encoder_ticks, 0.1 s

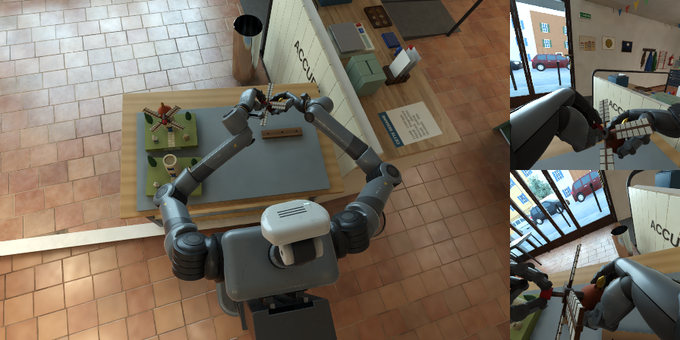R joints 41 59 -45 95 87 -37 62, 670 -143 174, -6 85 -53, 96 -10 -27, 50, tips 16 13 124, 26 79 125, 6 80 125, -14 42 56. L joints 42 25 -45 100 17 -50 79, 653 -84 243, 21 -65 -73, -97 -1 -26, 7, tips 17 -35 123, 25 -58 124, 6 -58 124, -14 -42 56. Torso joints 745. Base. Camera 32 136 1184, 33 -14 -93, -15 -98 10
2520,2724,1538,3126,3043,1633,2749,50,16,13,124,26,79,125,6,80,125,-14,42,56,2529,2337,1531,3187,2245,1484,2947,7,17,-35,123,25,-58,124,6,-58,124,-14,-42,56,745,0,0,2048

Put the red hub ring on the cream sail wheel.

2520,2724,1538,3128,3044,1633,2749,35,20,41,119,26,65,123,5,66,122,-13,42,56,2528,2325,1525,3172,2233,1492,2950,0,19,-53,117,24,-48,120,6,-50,120,-13,-42,56,745,0,0,2048
